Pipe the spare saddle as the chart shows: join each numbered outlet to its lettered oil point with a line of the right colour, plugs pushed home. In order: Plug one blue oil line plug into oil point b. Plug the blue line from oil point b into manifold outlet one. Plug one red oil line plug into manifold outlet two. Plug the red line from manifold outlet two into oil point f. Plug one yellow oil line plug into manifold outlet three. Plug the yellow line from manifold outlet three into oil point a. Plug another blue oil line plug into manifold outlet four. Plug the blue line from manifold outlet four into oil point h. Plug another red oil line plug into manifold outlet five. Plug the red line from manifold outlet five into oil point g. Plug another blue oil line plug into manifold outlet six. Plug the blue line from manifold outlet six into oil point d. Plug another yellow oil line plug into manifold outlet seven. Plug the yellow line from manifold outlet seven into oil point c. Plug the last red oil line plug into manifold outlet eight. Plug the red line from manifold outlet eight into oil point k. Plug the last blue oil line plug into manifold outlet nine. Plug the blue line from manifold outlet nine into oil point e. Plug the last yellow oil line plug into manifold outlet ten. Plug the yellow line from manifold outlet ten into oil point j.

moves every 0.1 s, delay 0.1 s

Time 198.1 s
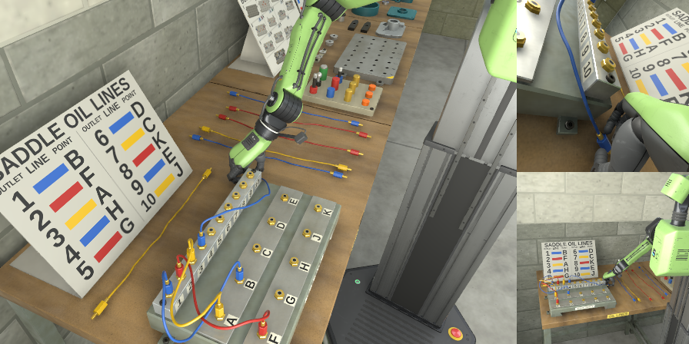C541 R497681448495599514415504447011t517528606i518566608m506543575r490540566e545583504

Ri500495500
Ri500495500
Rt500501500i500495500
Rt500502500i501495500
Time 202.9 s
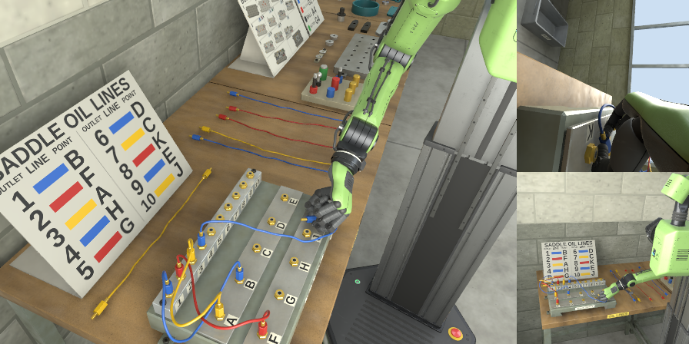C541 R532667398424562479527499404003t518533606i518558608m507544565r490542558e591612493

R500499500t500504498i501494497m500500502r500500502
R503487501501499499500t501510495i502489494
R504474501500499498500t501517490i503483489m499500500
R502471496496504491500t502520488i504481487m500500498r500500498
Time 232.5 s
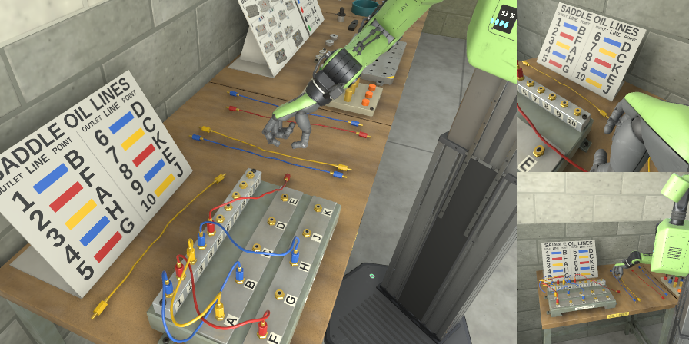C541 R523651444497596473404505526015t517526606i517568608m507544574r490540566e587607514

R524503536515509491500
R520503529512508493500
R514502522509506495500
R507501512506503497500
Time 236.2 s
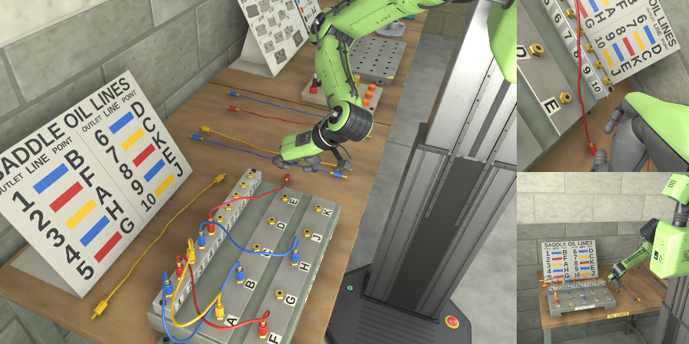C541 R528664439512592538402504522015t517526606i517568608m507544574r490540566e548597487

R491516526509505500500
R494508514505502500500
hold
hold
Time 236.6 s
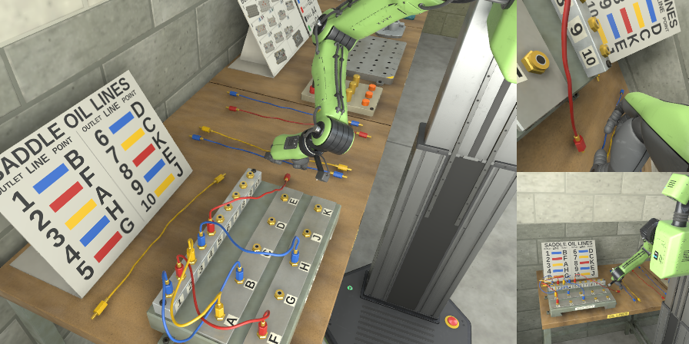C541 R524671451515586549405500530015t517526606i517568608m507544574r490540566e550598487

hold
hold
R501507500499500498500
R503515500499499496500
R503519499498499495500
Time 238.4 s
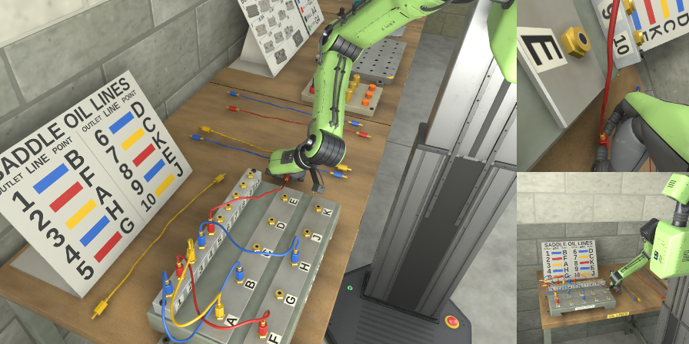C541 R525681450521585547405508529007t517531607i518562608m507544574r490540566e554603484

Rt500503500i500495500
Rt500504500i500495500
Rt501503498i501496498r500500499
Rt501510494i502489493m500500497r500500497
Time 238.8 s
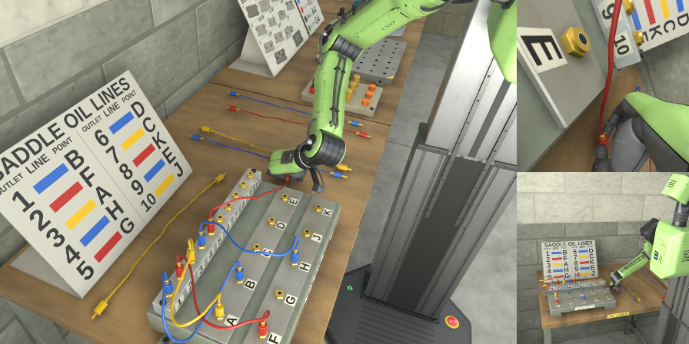C541 R525681450521585547405508529003t517533607i518558609m507544574r490540566e554603484

R500498499t502517489i504484488
R499486497501499502500t502518489i504483488m500500497r500500497
R500474494501499503500t502520489i504481487m500500497r500500497
R511468484497500504500m500500497
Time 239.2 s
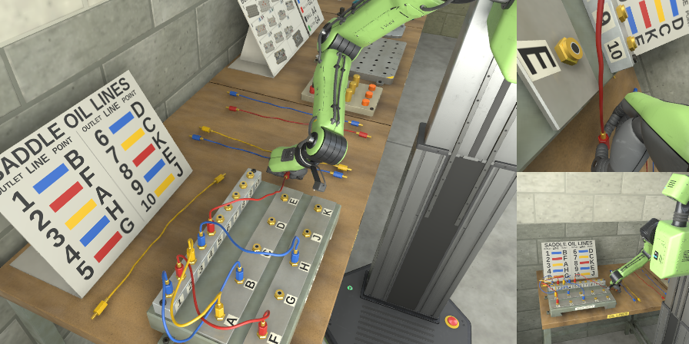C541 R525677449519586548404506528002t518534606i518558608m507544571r490540563e553602484

R522466472491500502500m500500497r500500497
R527467462486498499500m500500497r500501497
R527471455484495497500
R524476450483493495500m500500497r500501497
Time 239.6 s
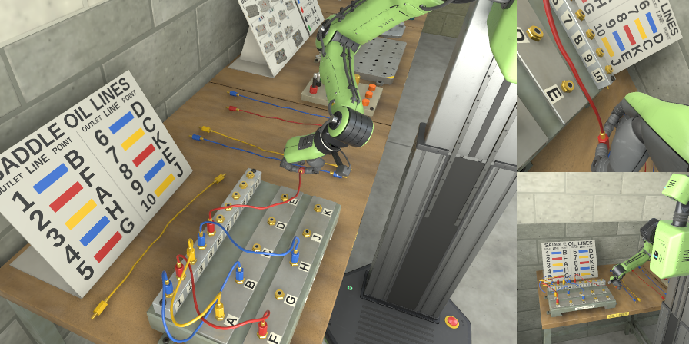C541 R533664436517592535403508525002t518534606i519558608m507544567r490541559e552601486

R521481447482492495500
R518485444480492495500m500500497r500501498
R515488443480493496500
R511489442479494497500
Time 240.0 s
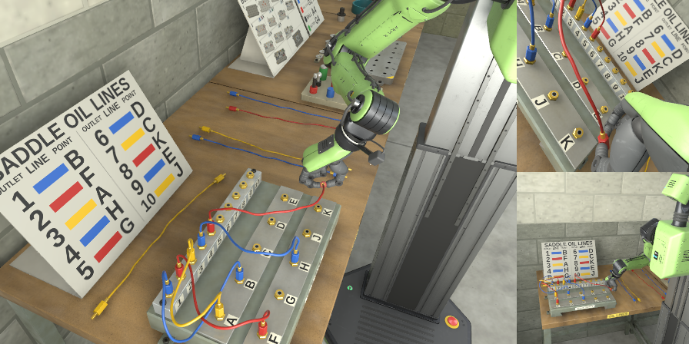C541 R542656412521597511402520509002t518534606i519558608m507544564r490542556e557608480

R508489442478496498500
R504487442477498499500
R500485443477499500500
R496483444477500500500
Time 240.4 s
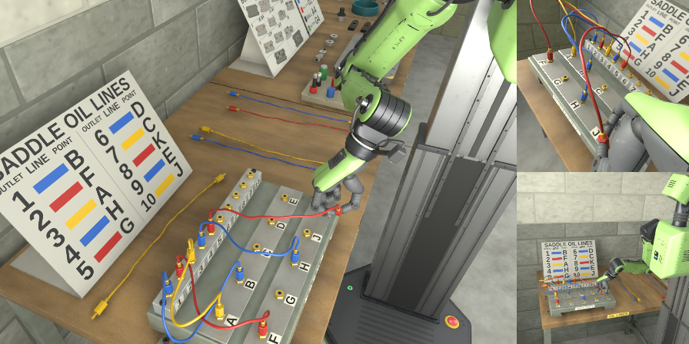C541 R544651386523595481403523497002t518534606i519558608m507544563r490542556e563617469

R493482445477501501500
R487481446478500502500
R483482449480498504500
R480494457484496505500
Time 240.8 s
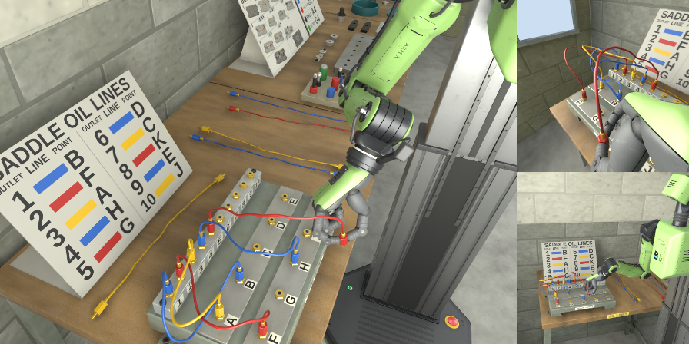C541 R540642361521585452402519490002t518534606i519558608m507544563r490542556e564623458

R479511467488495506500
R481532484493496504500
R481546500
R471538507499504500500
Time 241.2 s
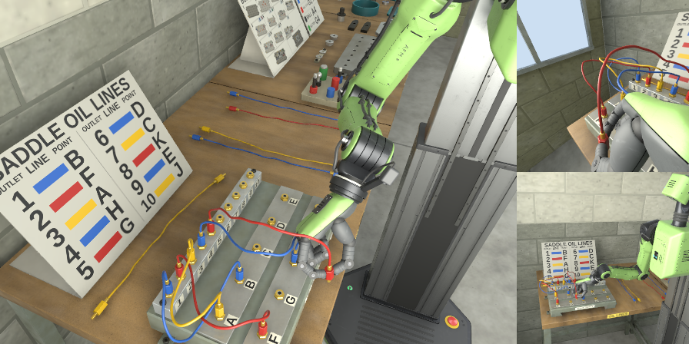C541 R533650349520579441402511482002t518534606i519558608m507544563r490542556e563624453

R459521508500508500500t502520488i504480487m500501500r500501500
R459509506500509500500
R467504504500508500500
R481501503501505500500
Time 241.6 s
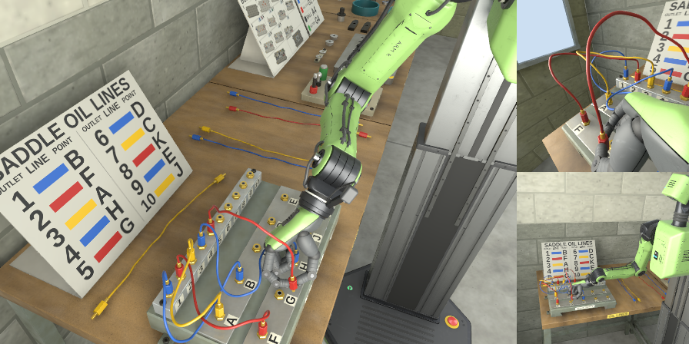C541 R518658351514578439401511492002t518534607i518558609m507545563r490543556e556621455

hold
hold
hold
hold
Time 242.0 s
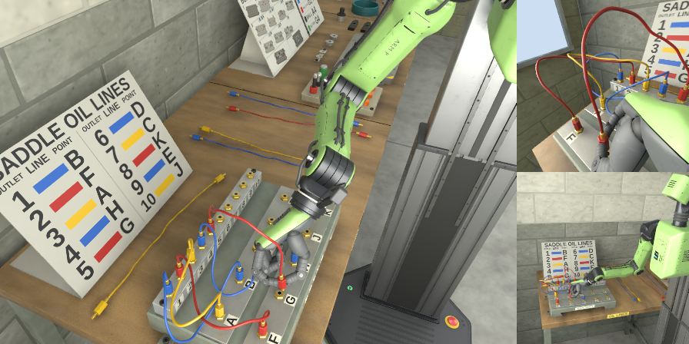C541 R515658352512579439401511495003t518534607i518558609m507545563r490543556e553620455

hold
R500501500499494504500t502522486i505479485
R499501500498489508500
R499502501497487509500
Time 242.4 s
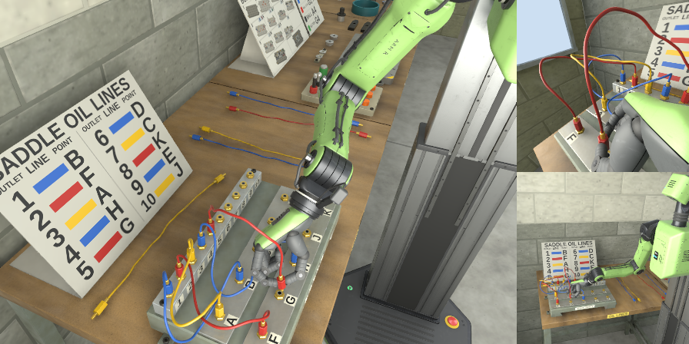C541 R514658352512579439401507489003t518534607i518558609m507545563r490543556e552619455

R500502501497488509500
R500502501498492506500
R500503501
R501504500
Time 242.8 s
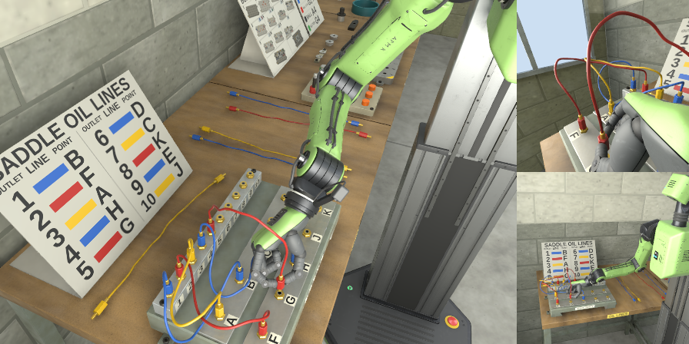C541 R514659352513578439403496475003t518534607i518558609m507545563r490543556e551617460

R501505500500500500500
R500506500
R500507500500499500500
R501508500
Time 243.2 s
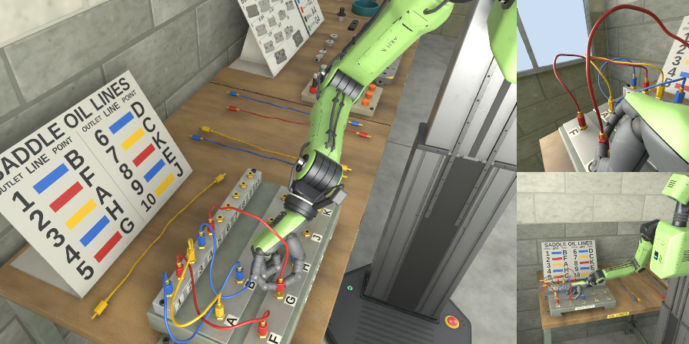C541 R514661352513578439403496474003t518534607i518558609m507545563r490543556e552617459

R501509501
R501510502
R501510502
R501512503501499500500
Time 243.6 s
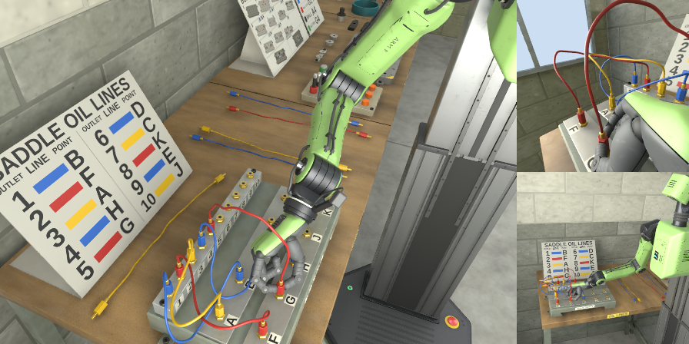C541 R514663352514577438404496473003t519534607i518558609m507545563r490543556e553618459

R501513503
R501514503501500499500
R501514503
hold
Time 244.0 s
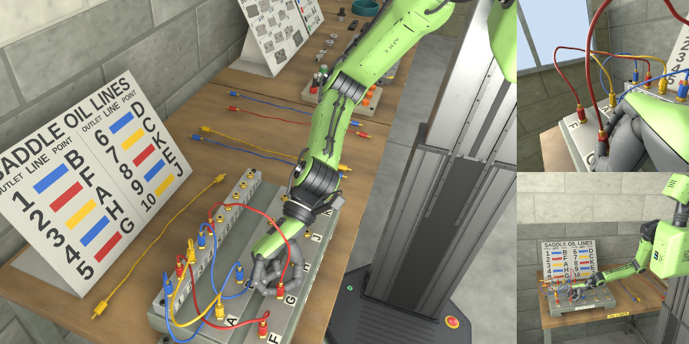C541 R514665352514577438404495472002t520534606i518559609m507545563r490543556e553618459

hold
R500507502
R499504500
R499501500501502499500
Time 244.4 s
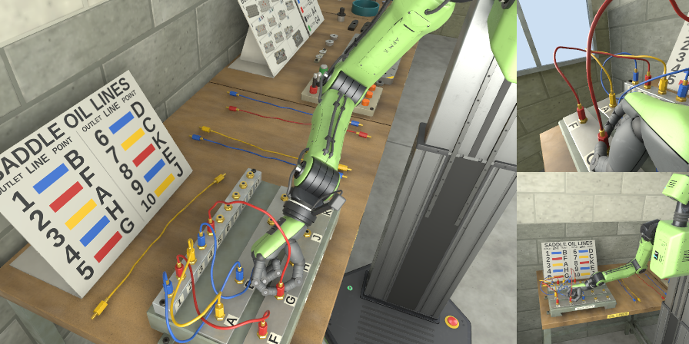C541 R514665352514577438404495472002t520535606i518559609m507545563r490543556e553618459

R499500499
R500503500
R500508501500499500500
R501510502
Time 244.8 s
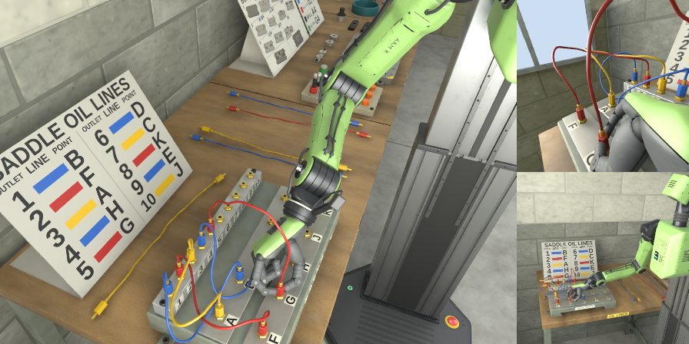C541 R514665352514577438404496473002t520534606i518558609m507545563r490543556e553619459

R501511502
R500508501
R500505501502501499500
R500505500
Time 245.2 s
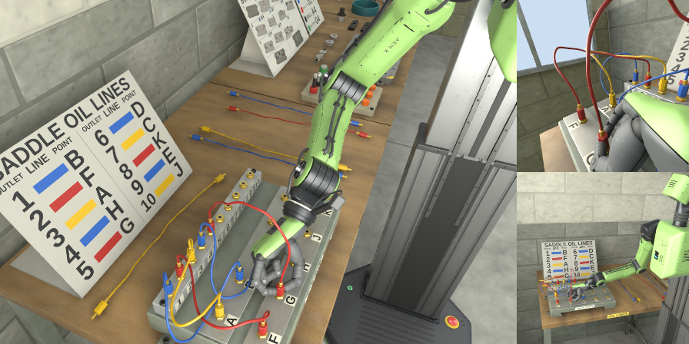C541 R514665352514577438404495472002t520535606i518559609m507545563r490543556e553618459

hold
hold
Rt500519488i505480486
Rt498509495i502491493m500499505r500498504
Rt497497500i500504498m500498508r500497507
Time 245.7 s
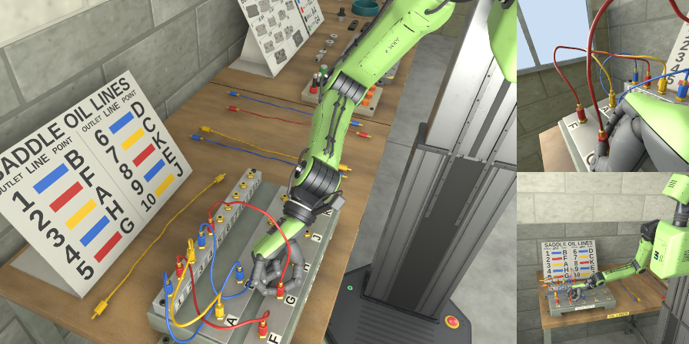C541 R514665352514578439404495473002t520534606i518559609m507545563r490543556e553619459

Rt497493500i499509499m500499507r500499506
Rt497491501i499510500m499500506r500499507
Rt498492501m499500504r500500507
R500499501t500497500i500502500r500499506
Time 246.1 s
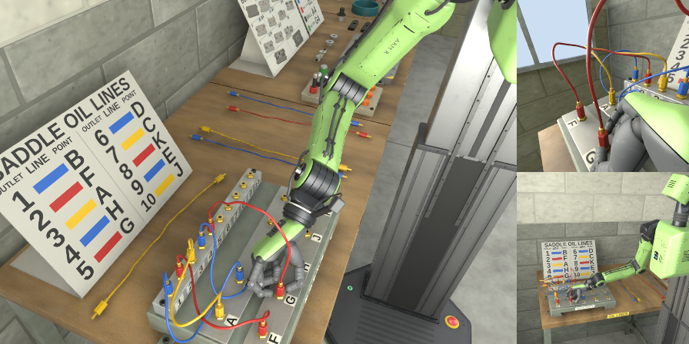C541 R514667352514578439404496473013t517527606i517567607m506543572r490541564e554619458

Rr500500504
R500493502i500499500
R499481505500501500500t500501500r499500500
R500469510500500501500r500500499
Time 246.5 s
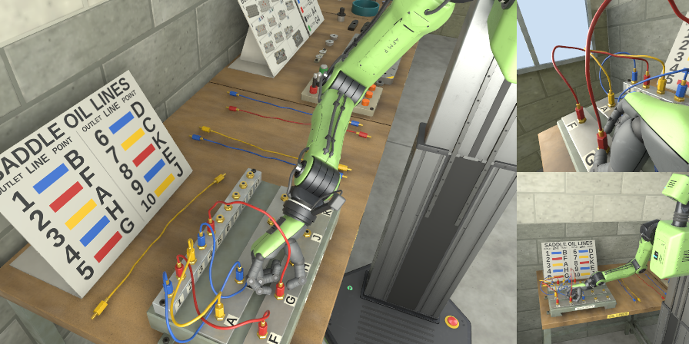C541 R514664353514578439404496473015t517526606i517568607m506543574r490540570e553618459

R503461516499499501500r500500497
R512468526501496500500
R525484536504493498500r500500498
R534495542507491496500
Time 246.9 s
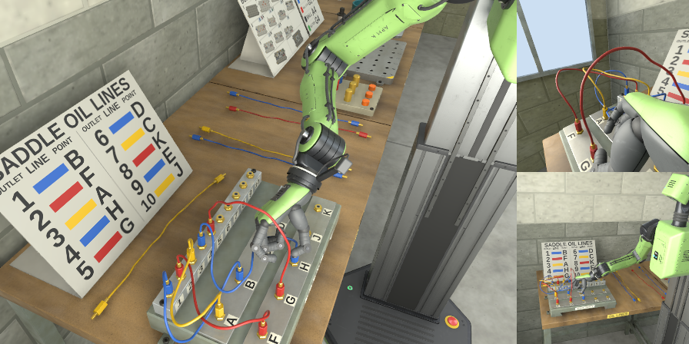C541 R517650362515579440405496470014t517526606i517568608m506543574r490540567e543607470

R537498543509491494500
R534499541511492495500
R527500540515494498500
R511502532515495504500
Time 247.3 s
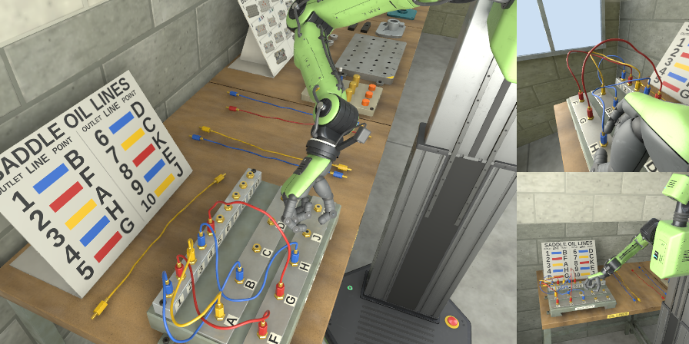C541 R532650380527585455409507459014t517527606i517568608m506543574r490540566e533588482

R490504517513494511500
R479505506510493513500
R478504501508493512500
R484503500505495508500
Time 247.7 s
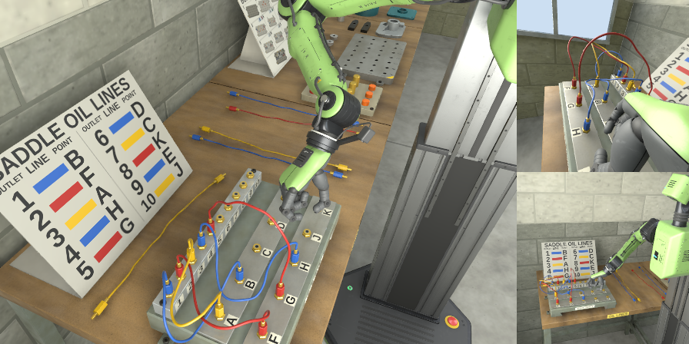C541 R528652387517595472412502452014t517527606i517568608m506543574r490540566e528581482

hold
hold
hold
B500500498
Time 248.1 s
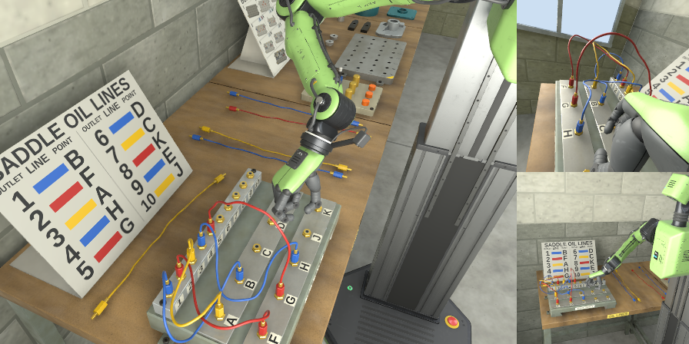C541 R525652387513596476414499449014t517527606i517568608m506543574r490540566e527581481

B500500490
B500500479
R500500501 B500500467
B500500456
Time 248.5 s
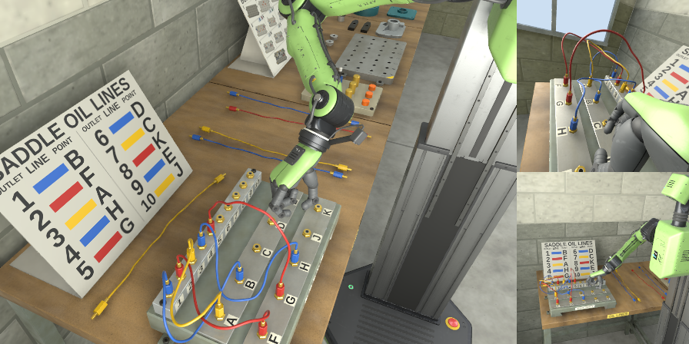C541 R523652391512596475412499453014t517527606i517568608m506543574r490540566e529581484

B500500447
B500500439
R500500500 B500500432
B500500427
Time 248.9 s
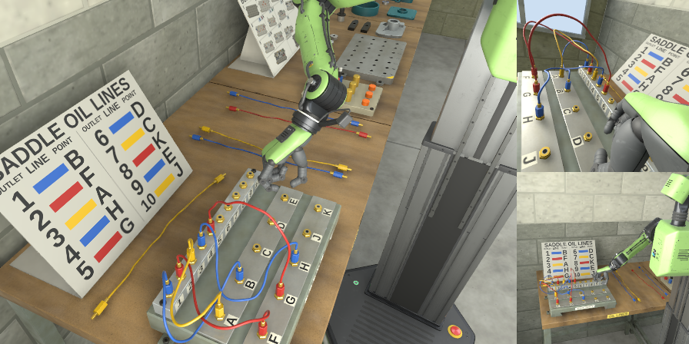C541 R518652410508596474405499468014t517527606i517568608m506543574r490540566e537581499

B500500423
B500500420
B500500420
B500500422
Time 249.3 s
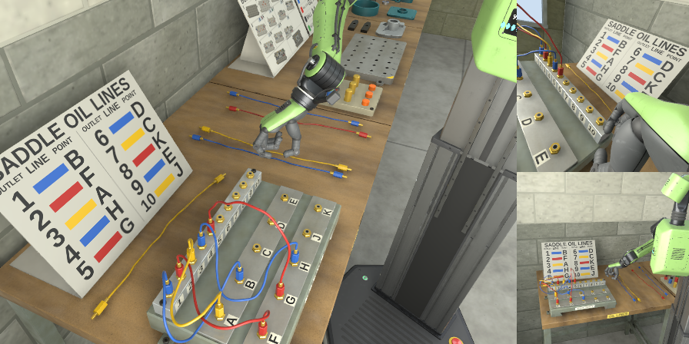C541 R516652437502596472400499491014t517527606i517568608m506543574r490540566e555581518

R500500500501501500500 B500500424
B500500428
R500499500500500500500 B500500434
R500499499 B500500442
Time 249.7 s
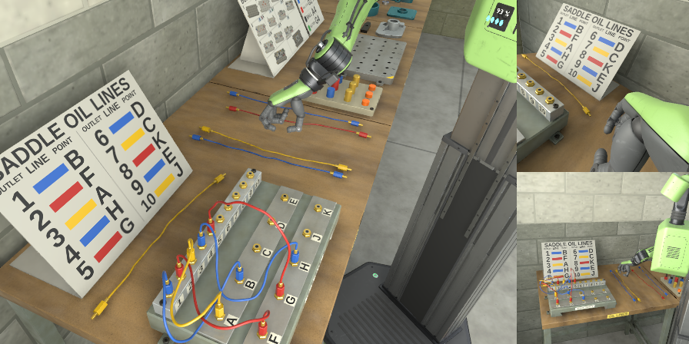C541 R520652463495596473401499514014t517527606i517568608m506543574r490540566e577581533

R500500499 B500500451
B500500461
B500500471
B500500483
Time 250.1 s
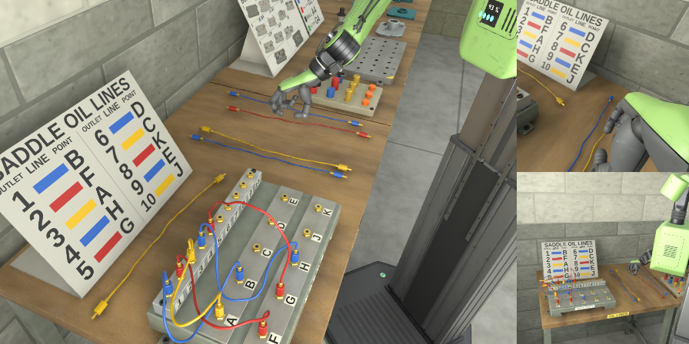C541 R525652478492596474404499527014t517527606i517568608m506543574r490540566e593581541

R499500499 B499500495
B492500511
R500500499 B480499530
R502499499 B468499547
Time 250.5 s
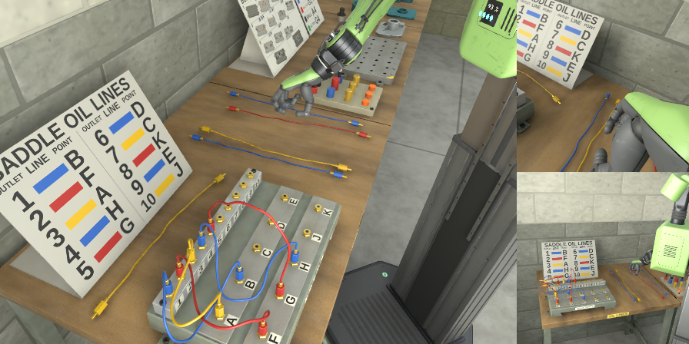C541 R527653478492596474404499527014t517527606i517568608m506543574r490540566e596581542

R504498500500499501500 B460498557
B458498560
R500500500 B461498557
B469499545
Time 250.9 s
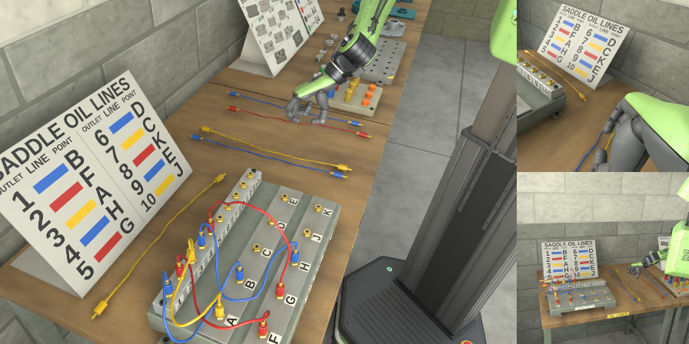C541 R537652468496596473400498510014t517527606i517568608m506543574r490540566e594581541

B481499528
hold
R499501500
hold
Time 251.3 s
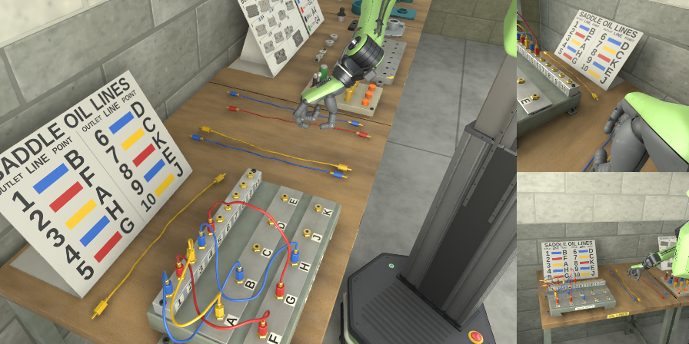C541 R540652463498596473400498503014t517527606i517568608m506543574r490540566e592582541

R500500500500501500500
hold
R501499500500500500500
hold
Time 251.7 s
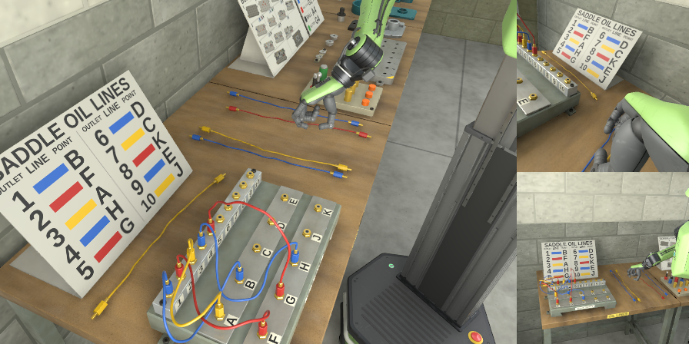C541 R540652463498596473400499504014t517527606i517568608m506543574r490540566e592582541

hold
hold
hold
R488504503504496504500
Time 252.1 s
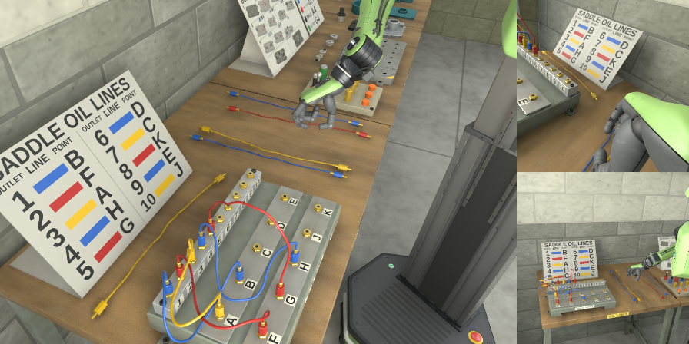C541 R540652463498596473400499503014t517527606i517568608m506543574r490540566e592582541

R474509506508491507500
R462513509512488510500
R455514512515487511500
R451515513516486512500
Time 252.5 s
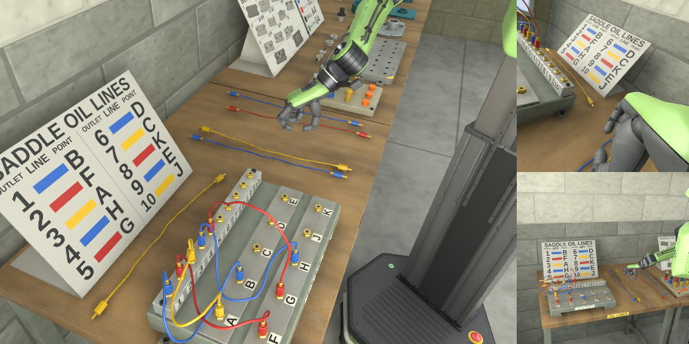C541 R528657467490598485401488489014t517527606i517568608m506543574r490540566e592586539

R449515514517485513500
R448514514518486512500
R448513514519487512500
R449513514519487511500
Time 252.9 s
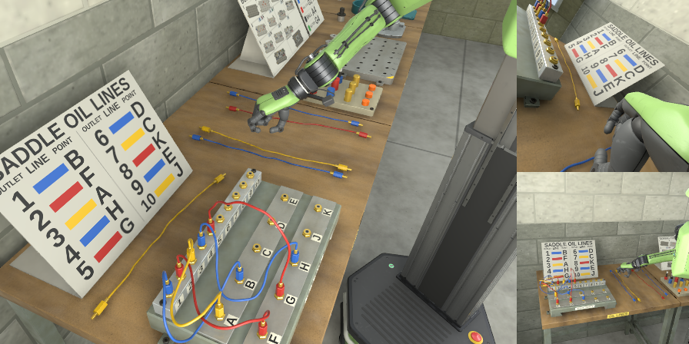C541 R506663474473596507409477464014t517527606i517568608m506543574r490540566e591596531

R450512515520488511500
R451511515520489510500
R452510515521489509500
R454509515521490508500
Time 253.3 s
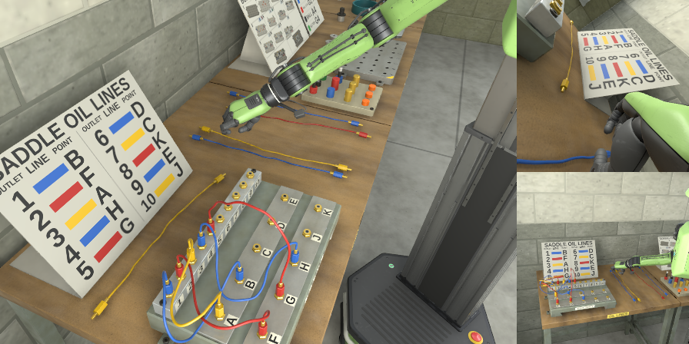C541 R485668482457586527421478443014t517527606i517568608m506543574r490540566e586606520

R456508515521491507500
R461506514521492506500
R467505512519492505500
R474503509516494503500
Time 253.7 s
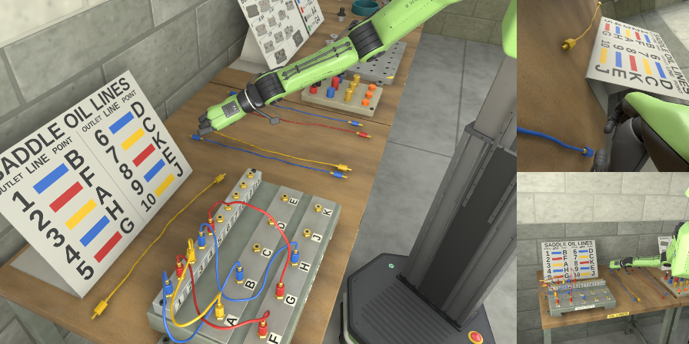C541 R468671488444570545431491428014t517527606i517568608m506543574r490540566e576610506

R482502507512496502500
R490500504506498501500
hold
hold
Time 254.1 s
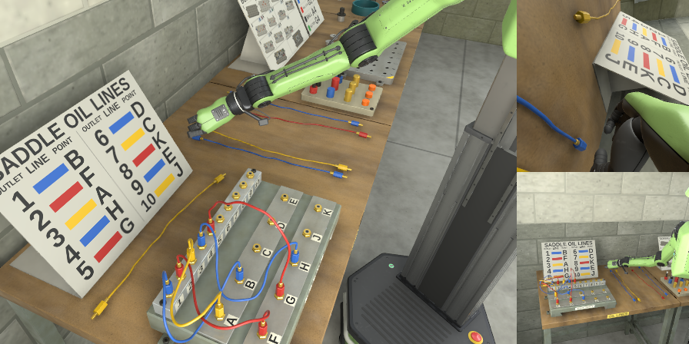C541 R461672491440562551435500424014t517527606i517568608m506543574r490540566e570610498

hold
R500500500
R499501500
R498504502501500500500
R497508504
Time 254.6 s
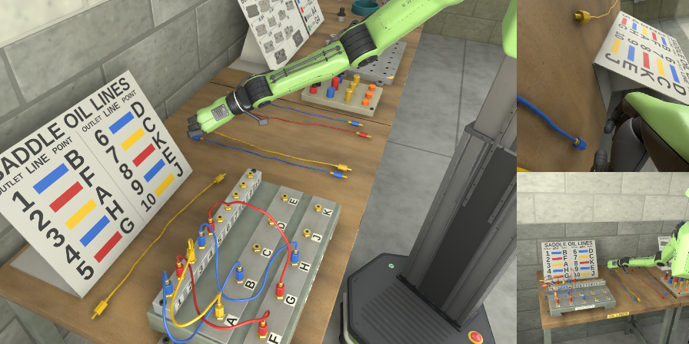C541 R461672491440562551435500424014t517527606i517568608m506543574r490540566e569610498

R496511504500500501500
R496513504
R496513504
R497513502
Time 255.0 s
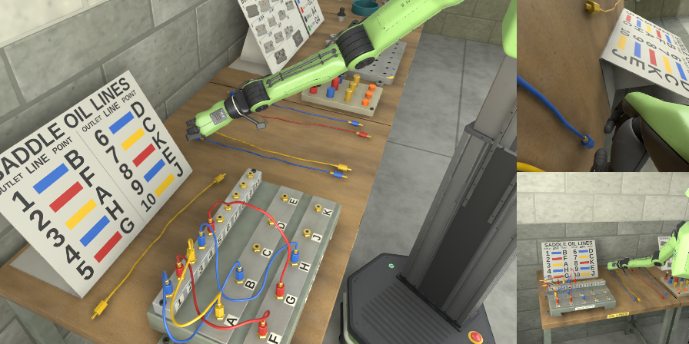C541 R459676493440561551435500424014t517527606i517568608m506543574r490540566e566610493

R499511501
R500509500500500500500
R500507500
R500505500
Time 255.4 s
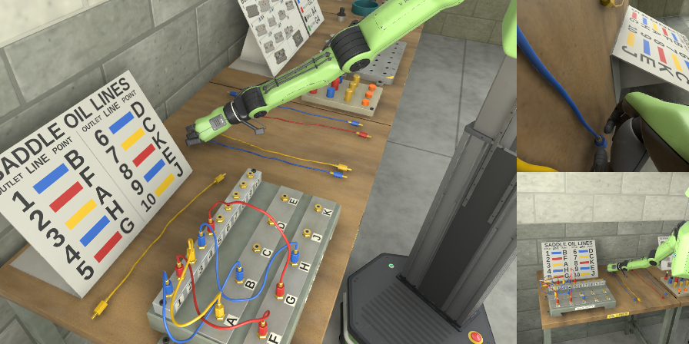C541 R458681494440561552435500424014t517527606i517568608m506543574r490540566e562608487

R500502500
R501502500
hold
hold
Rt501504500i500495500
